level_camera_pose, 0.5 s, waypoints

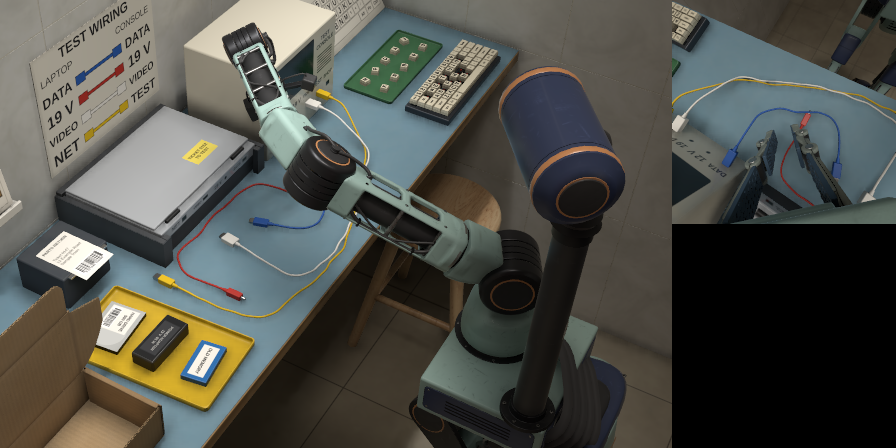R -26 1314 1636, 35 93 9, 25 0 -97, 27. Base. Camera 1412, 2 68 74, 100 -4 0
R493828659535593509525500403027 B500500500

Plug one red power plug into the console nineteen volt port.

R495832653533593487464500407027
